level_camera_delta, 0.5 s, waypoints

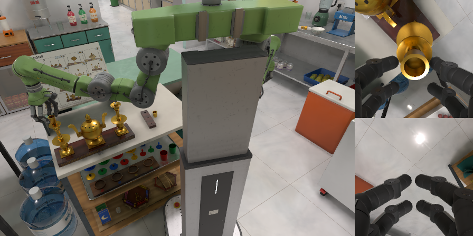R 491 695 1267, 6 97 24, -97 0 23, 3, tips 19 -10 146, 18 10 146, -18 10 147, -18 -10 147. L -615 647 869, 0 100 0, -21 0 -98, 37, tips 19 26 147, 18 -26 146, -18 -27 147, -18 26 147. Base. Camera 901, -2 61 79, 100 3 0

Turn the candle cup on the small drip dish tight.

R500500500500500500501t500500500i500500500m500500500r500500500 L507500482499368500493t500496499i500506498m500507498r500494498 B500500500
